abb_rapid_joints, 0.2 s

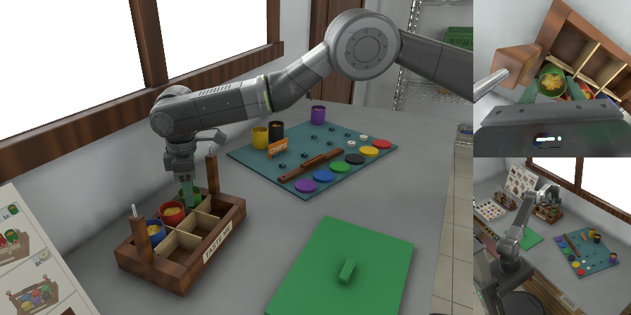R joints -27 81 21 0 78 -13, 766 288 79, -1 0 -100, -64 77 0, 56. Torso joints 531. Base. Camera 299 759 526, 50 -73 -48, -84 -54 -5
MoveAbsJ [-27.0,81.0,21.0,0.1,78.2,-12.8], vmax, fine, tool0;
g_MoveTo 56.2;
Set_torso [530.9];
Set_base [0.0,0.0,0.0];

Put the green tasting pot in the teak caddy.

MoveAbsJ [-27.0,81.0,21.1,0.1,78.1,-12.8], vmax, fine, tool0;
g_MoveTo 64.9;
Set_base [0.0,0.2,0.0];
